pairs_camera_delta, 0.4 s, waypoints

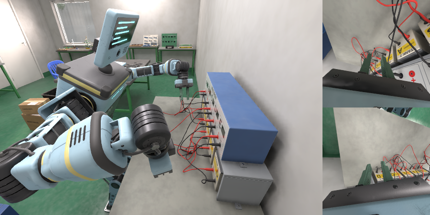R -1 173 453, 11 64 76, -26 -72 64, 28. L 154 -60 966, 8 100 -2, 99 -8 8, 28. Base. Camera 1444, -3 -86 -51

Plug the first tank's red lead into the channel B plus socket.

R: position x=+0 y=+0 z=+0 | L: position x=-41 y=+8 z=+46 rotation rx=+1.2 ry=+29.7 rz=+17.1 | base forward=+0 left=+0 turn_left=+0.0
